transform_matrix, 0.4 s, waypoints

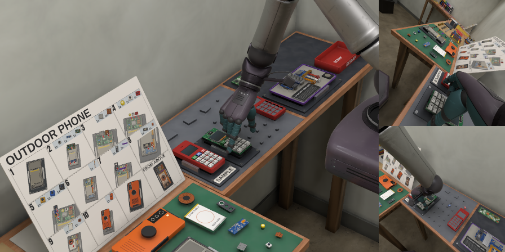R 432 68 60, 0 0 -100, -2 100 0, 69, tips 15 -12 123, 15 101 125, 6 43 74, -10 40 66, -21 39 60. Base. Camera -335 1189 1071, 52 -62 -58, -78 -63 -2
matrix: -1.000 -0.016 -0.002 0.432 -0.016 1.000 0.004 0.068 0.002 0.004 -1.000 0.060; gripper: 0.069; thumb: 0.015 -0.012 0.123; index: 0.015 0.101 0.125; middle: 0.006 0.043 0.074; ring: -0.010 0.040 0.066; little: -0.021 0.039 0.060
base: 0.000 0.000 0.000

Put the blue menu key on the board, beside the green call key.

matrix: -1.000 0.030 -0.004 0.446 0.030 1.000 0.003 0.053 0.004 0.003 -1.000 0.070; gripper: 0.048; thumb: 0.015 0.005 0.122; index: 0.015 0.090 0.125; middle: 0.006 0.044 0.075
